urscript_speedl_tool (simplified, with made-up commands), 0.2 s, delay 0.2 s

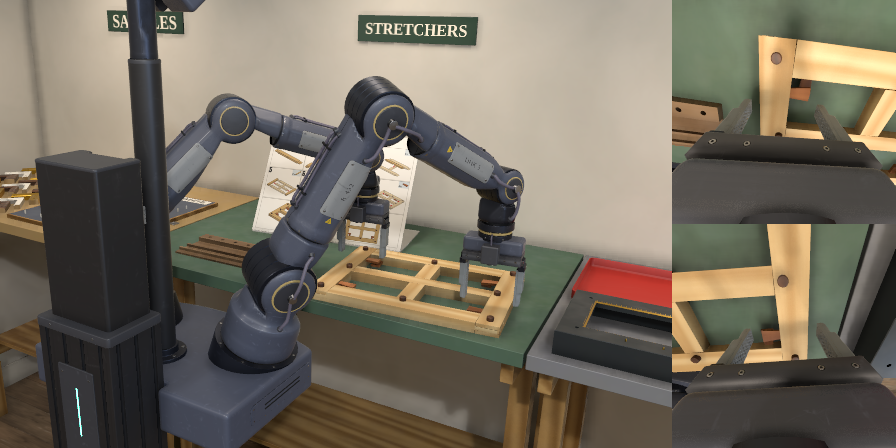R 312 513 1199, 1 100 -1, 92 -1 -40, 92. L 71 513 1457, 0 100 1, 92 1 -40, 92. Base. Camera 560, 1 30 95, 100 -2 0

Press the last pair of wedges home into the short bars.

right: speedl(in_tool([0.245, -0.001, -0.004, 0.00, 0.00, 0.00]), a=5)
right: rq_move(41)
left: speedl(in_tool([-0.237, 0.000, -0.001, 0.00, 0.00, 0.04]), a=5)
left: rq_move(43)
set_base([0.000, 0.000, 0.00])
